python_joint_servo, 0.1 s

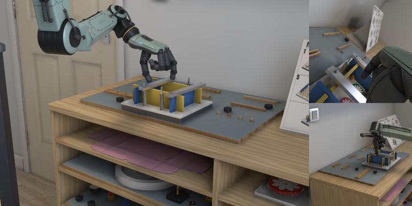R joints -27 8 90 -49 -97 85, 561 53 122, 8 -19 -98, 41 -89 20, 46, tips 19 11 148, 19 100 148, 8 52 90, -13 49 79. Torso joints 789. Base. Camera -442 -1012 495, 64 70 -31, 74 -68 0
arm.servo_j([-0.464, 0.148, 1.575, -0.859, -1.697, 1.476])
arm.gripper.move(0.046)
arm.move_thumb(0.019, 0.011, 0.148)
arm.move_index(0.019, 0.100, 0.148)
arm.move_middle(0.008, 0.052, 0.090)
arm.move_ring(-0.013, 0.049, 0.079)
torso.move(0.789)
base.move(0.000, 0.000, 0.000)

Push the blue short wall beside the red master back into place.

arm.servo_j([-0.461, 0.145, 1.576, -0.860, -1.694, 1.475])
arm.move_thumb(0.017, 0.012, 0.148)
arm.move_index(0.019, 0.101, 0.148)
arm.move_middle(0.008, 0.052, 0.089)
arm.move_ring(-0.013, 0.049, 0.080)
base.move(0.000, 0.000, -0.001)
